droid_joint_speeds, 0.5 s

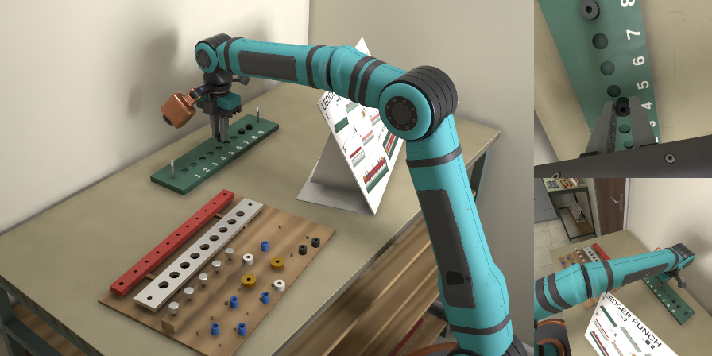R joints 2 20 80 0 80 -97, 856 -33 67, -1 1 -100, -100 -7 1, 17. Base. Camera -143 1001 878, 53 -65 -55, -78 -63 0

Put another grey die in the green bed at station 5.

[0.01, 0.03, 0.01, 0.00, -0.03, -0.01, 1.00, 0.000, 0.000, 0.000]
